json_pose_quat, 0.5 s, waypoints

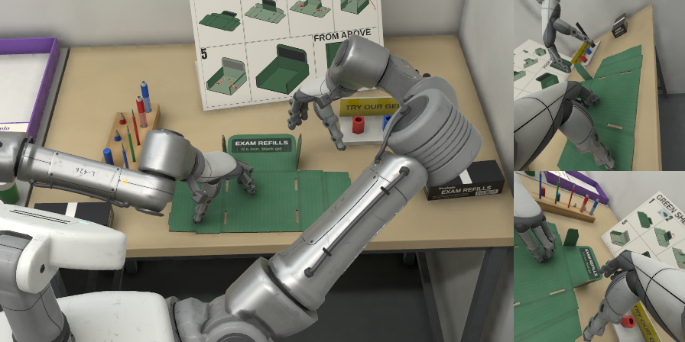R 556 -511 88, -10 -5 -99, 88 46 -11, 104, tips 9 -10 133, 25 112 135, 6 113 135, -11 113 131. L 487 -307 17, 6 0 -100, -46 89 -3, 104, tips 9 10 133, 25 -113 135, 6 -113 136, -11 -113 131. Base. Camera -530 -152 1107, 70 -15 -70, -24 -97 -3
{"right": {"position": [0.556, -0.511, 0.088], "rotation": [0.029, -0.519, -0.853, 0.048], "gripper": 0.104, "thumb": [0.009, -0.010, 0.133], "index": [0.025, 0.112, 0.135], "middle": [0.006, 0.113, 0.135], "ring": [-0.011, 0.113, 0.131]}, "left": {"position": [0.487, -0.307, 0.017], "rotation": [0.030, -0.235, 0.971, -0.006], "gripper": 0.104, "thumb": [0.009, 0.010, 0.133], "index": [0.025, -0.113, 0.135], "middle": [0.006, -0.113, 0.136], "ring": [-0.011, -0.113, 0.131]}, "base": [0.000, 0.000, 0.000]}

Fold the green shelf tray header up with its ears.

{"right": {"position": [0.532, -0.507, 0.066], "rotation": [0.031, -0.518, -0.853, 0.053]}, "left": {"position": [0.488, -0.306, 0.012], "rotation": [0.028, -0.237, 0.971, 0.001], "middle": [0.005, -0.115, 0.136]}}
